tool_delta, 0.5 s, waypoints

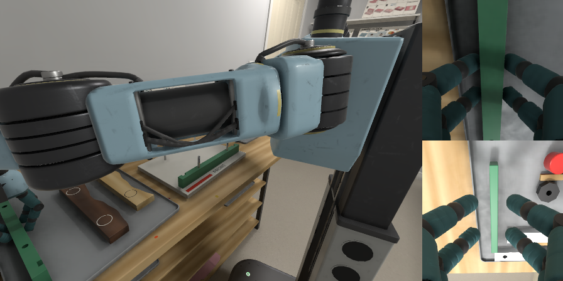R 248 261 969, 0 100 0, -74 0 68, 25, tips 19 -21 131, 19 20 131, -19 21 131, -19 -21 131. L -408 342 300, 0 100 0, 59 0 81, 17, tips 19 16 132, 19 -17 132, -19 -17 131, -19 17 132. Base. Camera 376, 1 39 92, 100 -4 0

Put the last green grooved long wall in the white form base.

R500500500500500500501t500499500i500500500m500500500r500500500 L501499459500500500483t500469480i500547464m500547464r500454465 B500500500
